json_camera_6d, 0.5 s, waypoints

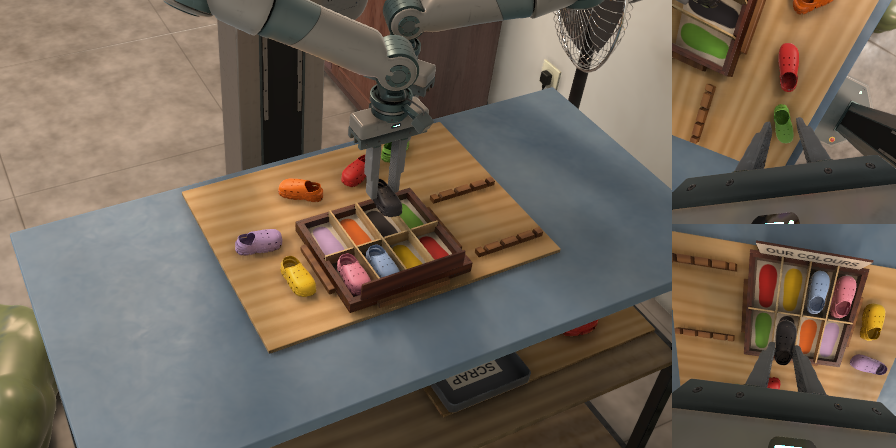R 84 -66 1581, -4 73 68, -90 27 -34, 33. L 116 -186 1769, -4 74 68, -87 -36 35, 46. Base. Camera 1118, 4 -74 -68
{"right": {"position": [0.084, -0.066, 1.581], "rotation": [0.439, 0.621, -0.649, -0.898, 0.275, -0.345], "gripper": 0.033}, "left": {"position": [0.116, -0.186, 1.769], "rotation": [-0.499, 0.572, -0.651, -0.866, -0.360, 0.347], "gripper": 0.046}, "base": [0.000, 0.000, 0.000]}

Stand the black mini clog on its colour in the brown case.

{"right": {"position": [0.084, -0.066, 1.581], "rotation": [0.441, 0.620, -0.649, -0.897, 0.275, -0.346], "gripper": 0.028}, "left": {"position": [0.115, -0.185, 1.767], "rotation": [-0.499, 0.572, -0.651, -0.866, -0.360, 0.347], "gripper": 0.046}, "base": [0.000, 0.000, 0.000]}
